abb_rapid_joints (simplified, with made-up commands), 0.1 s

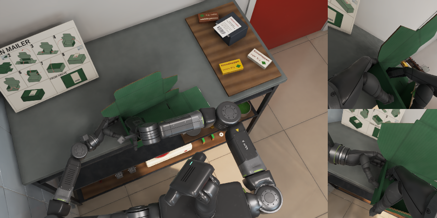R joints 104 -7 -81 92 60 -82 92, 433 226 917, -10 25 -96, 97 22 -5, 96, tips 16 -18 121, 16 99 125, 4 97 125, -13 94 121, -28 95 107. L joints 23 77 -18 110 146 -33 12, 479 244 923, -5 -98 -21, -100 4 5, 96, tips 16 8 122, 21 -106 124, 4 -108 125, -12 -107 122, -28 -103 103. Torso joints 169. Base. Camera -51 112 2191, 41 -3 -91, -17 -98 -4
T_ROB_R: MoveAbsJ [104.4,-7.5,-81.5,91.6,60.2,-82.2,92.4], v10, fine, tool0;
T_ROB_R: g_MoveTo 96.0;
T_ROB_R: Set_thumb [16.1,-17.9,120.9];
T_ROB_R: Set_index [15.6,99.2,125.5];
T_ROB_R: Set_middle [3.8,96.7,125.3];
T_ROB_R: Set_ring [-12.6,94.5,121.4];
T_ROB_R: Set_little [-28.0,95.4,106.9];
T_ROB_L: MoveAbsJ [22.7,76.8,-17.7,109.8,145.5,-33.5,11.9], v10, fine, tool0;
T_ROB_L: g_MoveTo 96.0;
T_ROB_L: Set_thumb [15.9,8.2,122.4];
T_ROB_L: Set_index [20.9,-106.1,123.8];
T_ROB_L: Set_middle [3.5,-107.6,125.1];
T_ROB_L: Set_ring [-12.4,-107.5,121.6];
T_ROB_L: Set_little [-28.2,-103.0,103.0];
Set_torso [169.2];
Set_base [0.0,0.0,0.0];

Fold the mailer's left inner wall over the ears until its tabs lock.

T_ROB_R: MoveAbsJ [105.5,-8.9,-82.8,87.7,61.7,-81.5,93.9], v200, fine, tool0;
T_ROB_R: g_MoveTo 86.1;
T_ROB_R: Set_thumb [15.4,1.5,126.4];
T_ROB_R: Set_index [21.0,96.0,126.7];
T_ROB_R: Set_middle [4.3,97.1,125.3];
T_ROB_R: Set_ring [-12.6,94.3,121.5];
T_ROB_R: Set_little [-28.1,95.4,107.2];
T_ROB_L: MoveAbsJ [29.8,72.4,-21.5,105.2,142.5,-41.6,12.9], v300, fine, tool0;
T_ROB_L: g_MoveTo 85.1;
T_ROB_L: Set_thumb [16.8,7.7,122.8];
T_ROB_L: Set_index [21.0,-94.2,126.9];
T_ROB_L: Set_middle [3.6,-103.4,125.8];
T_ROB_L: Set_ring [-12.5,-107.1,121.8];
T_ROB_L: Set_little [-28.5,-104.5,102.6];
